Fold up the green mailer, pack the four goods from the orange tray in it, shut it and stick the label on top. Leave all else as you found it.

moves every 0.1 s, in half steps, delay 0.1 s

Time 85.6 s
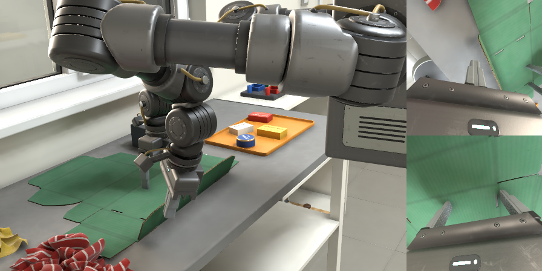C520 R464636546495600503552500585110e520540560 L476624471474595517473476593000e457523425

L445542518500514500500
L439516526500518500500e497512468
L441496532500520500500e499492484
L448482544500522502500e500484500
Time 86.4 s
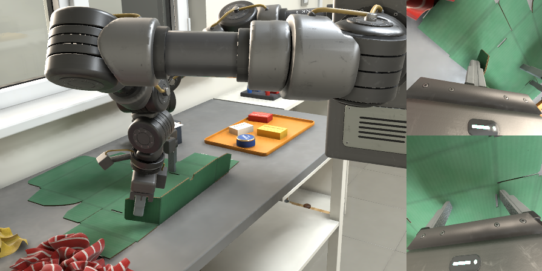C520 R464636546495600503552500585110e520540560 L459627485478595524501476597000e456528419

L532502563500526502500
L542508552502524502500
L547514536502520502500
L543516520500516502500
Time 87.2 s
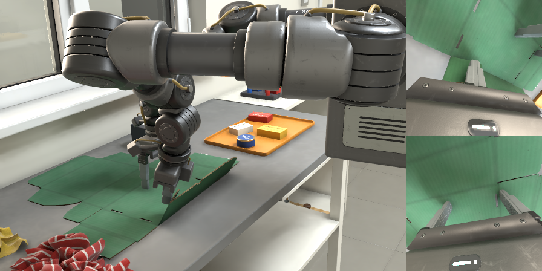C520 R464636546495600503552500585110e520540560 L473628498481594529525476594000e458530433

L463446481500504500500
L455444478500504500540
L439450480496508500540
L418474491492510500540
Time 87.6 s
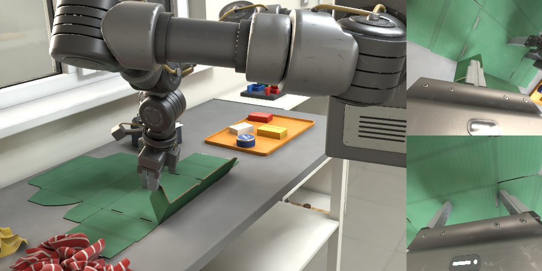C520 R464636546495600503552500585110e520540560 L465617494482594530529476593000e457522425

L400502508490514500540
L389524518490516500533e501508520
L385530522490516500500
L385530524490516502500
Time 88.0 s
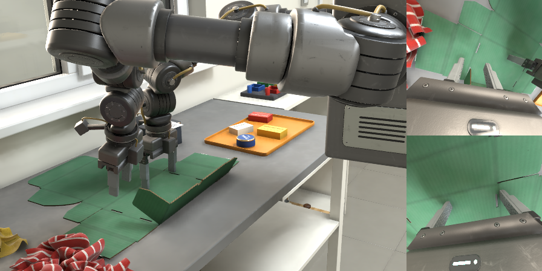C520 R464636546495600503552500585110e520540560 L445617495485595526538482591050e457520423

L387530522490516502500
L395534520490516502500
L407538519492514502500
L431546513494510502500e512552554
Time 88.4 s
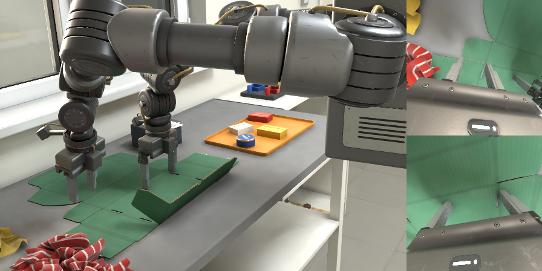C520 R464636546495600503552500585110e520540560 L424622499487597521549488587050e458525434

L460556508e511556534
L484556505
L494546502
L496532502
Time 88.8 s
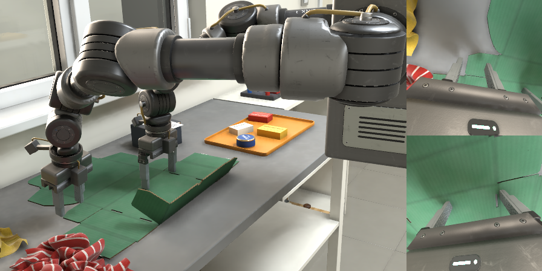C520 R464636546495600503552500585110e520540560 L417632500487597519551490585050e460536443

hold
hold
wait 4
L496508502
hold
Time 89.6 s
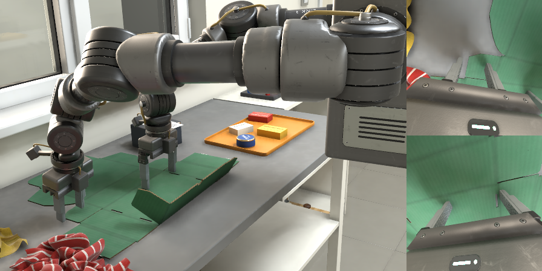C520 R464636546495600503552500585110e520540560 L417634500487597519551490585050e460538443

hold
L496504504
hold
hold
L498510506
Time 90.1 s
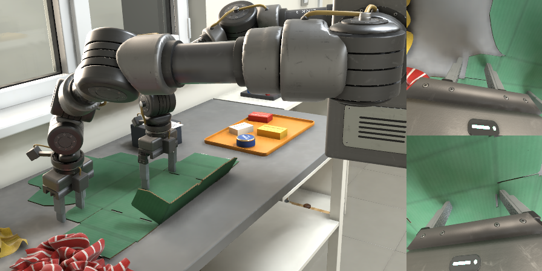C520 R464636546495600503552500585110e520540560 L417635500487597519551490585050e461538443

L500514508
L504514512
L503508516
L507508520
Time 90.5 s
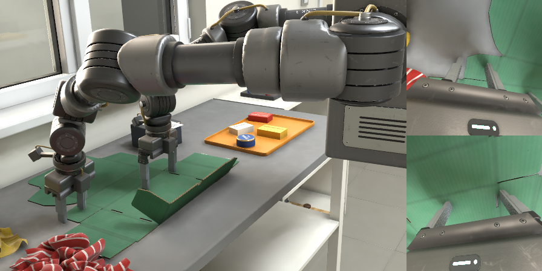C520 R464636546495600503552500585110e520540560 L418635501486597519551491585051e461539444

L507508520500502498500
L503508516
hold
L502508512
